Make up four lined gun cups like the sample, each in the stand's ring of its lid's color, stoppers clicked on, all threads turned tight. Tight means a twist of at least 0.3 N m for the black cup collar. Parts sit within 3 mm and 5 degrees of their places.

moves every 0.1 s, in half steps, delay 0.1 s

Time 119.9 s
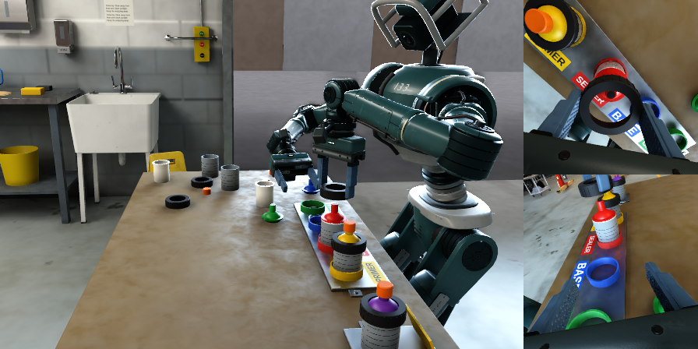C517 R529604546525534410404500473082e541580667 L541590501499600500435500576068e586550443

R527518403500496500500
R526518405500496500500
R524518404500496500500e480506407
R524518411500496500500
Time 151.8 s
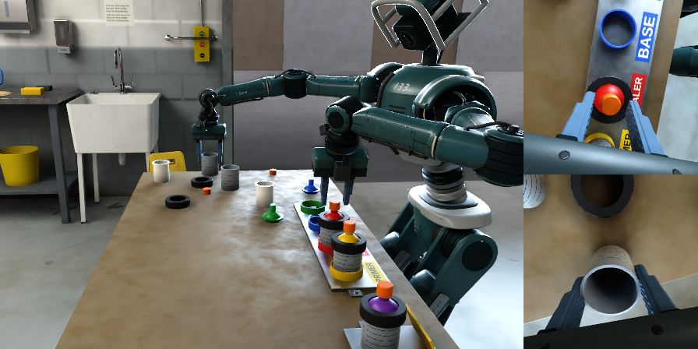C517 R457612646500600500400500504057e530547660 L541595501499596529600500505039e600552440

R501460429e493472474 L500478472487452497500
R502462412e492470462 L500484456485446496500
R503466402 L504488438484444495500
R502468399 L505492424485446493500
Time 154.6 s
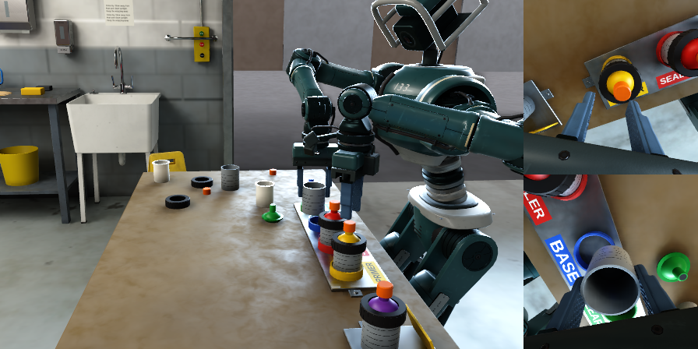C517 R535604534500600500400500505057e532529607 L544589467500600501550499587039e611548439

R513502490
hold
hold
hold
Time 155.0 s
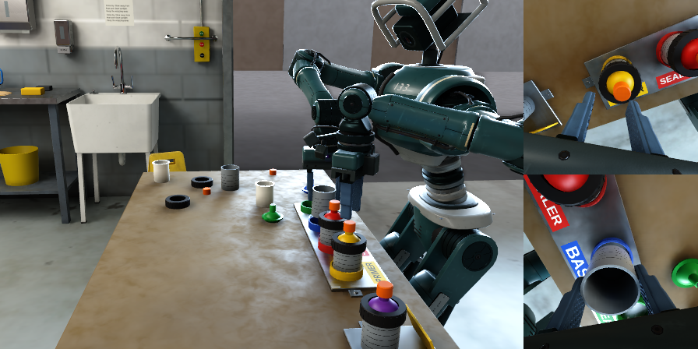C517 R539605531500600500400500505057e533529603 L543589467500600501550499587039e611548439

R497506503
R496516505501500498500
R497528503
R500534500e501508493
R500530500e501508493
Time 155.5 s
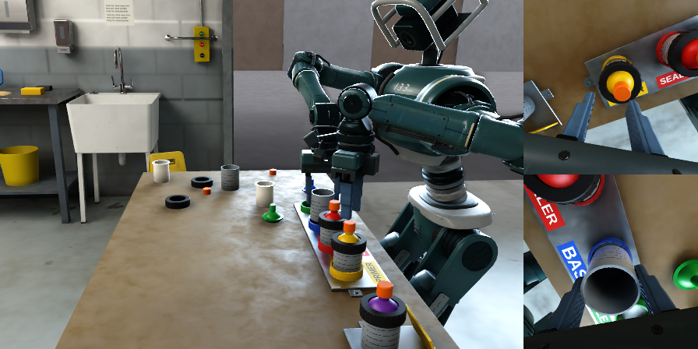C517 R539609531500600500400500504057e532531603 L543589467500600501550499587039e611548439

R500522500499500502516
R500512500500500500500
hold
R500500500
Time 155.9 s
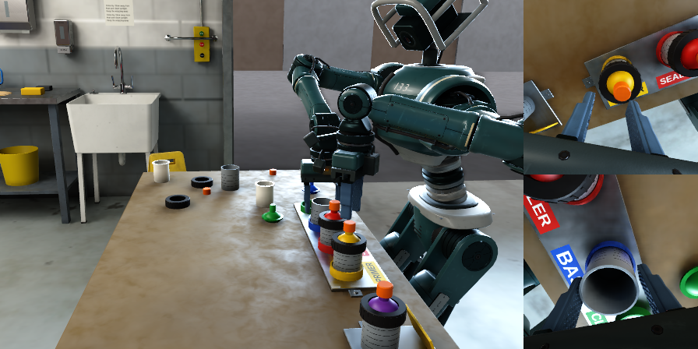C517 R539613531500600500400500505072e532533602 L543589467500600501550499587039e611548439

hold
hold
R500486500 L497500510497500500530
R500472500 L490500525
R499460507 L481500549
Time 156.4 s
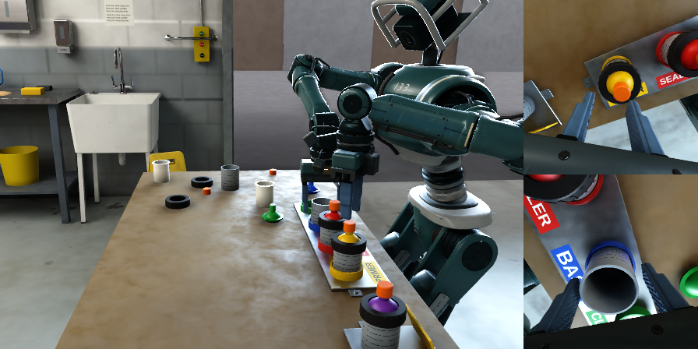C517 R539612531500600500400500504073e532532602 L543589468500600500549500587039e610548439

R499456520500500500460e498486509 L473500571e435508504
R499468548499500502460e492470548 L468500587
R500486580499500502460 L463498596
R502500599500500500467 L463500599
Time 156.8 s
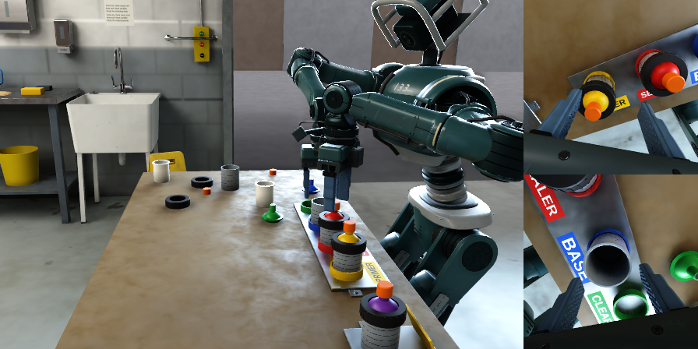C517 R539604536500600500400500504063e531527609 L538589482500600499550501587069e596550440

R501508607 L463500596
R501512609 L463502596
R501514607 L465504597
R500516608e510492596 L465508597502500501500
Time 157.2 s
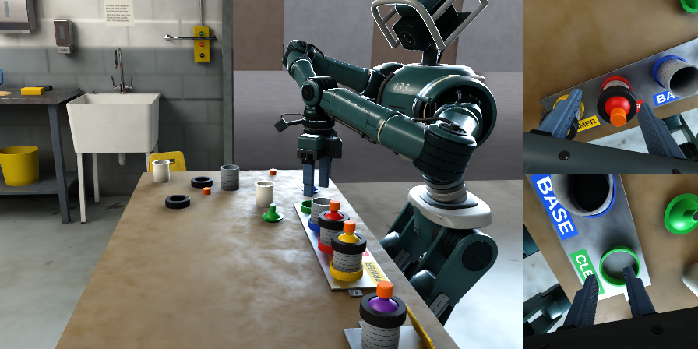C517 R539605559500600499400500504030e529523630 L529589504500600499550500587069e574552448

R501516607 L465512597e418494562
R503514608 L463516596e425484563
R501514607 L463518596e430494570
R500514601 L464522595e434504578
